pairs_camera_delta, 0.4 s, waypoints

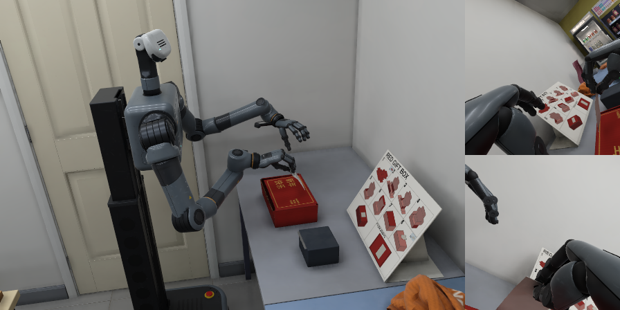R 230 50 1690, 75 55 37, 67 -63 -40, 0, tips 17 39 123, 24 51 124, 6 54 124, -13 55 120. L 272 -52 1841, 40 90 -18, -41 35 84, 89, tips 17 6 124, 28 -99 125, 6 -100 125, -17 -100 121. Base. Camera 1770, -8 -90 -43

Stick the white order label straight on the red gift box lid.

R: position x=+0 y=-4 z=+10 rotation rx=-0.1 ry=-0.3 rz=+0.0 thumb thumb_x=+2 thumb_y=+10 thumb_z=-3 index index_x=-1 index_y=-7 index_z=-3 middle middle_x=+0 middle_y=-3 middle_z=-2 ring ring_x=+0 ring_y=+0 ring_z=+0 | L: position x=+0 y=+0 z=+0 grip=-1 thumb thumb_x=-1 thumb_y=+1 thumb_z=+0 index index_x=+0 index_y=+0 index_z=+0 middle middle_x=+0 middle_y=+0 middle_z=+0 ring ring_x=+0 ring_y=+0 ring_z=+0 | base forward=+0 left=+0 turn_left=+0.0
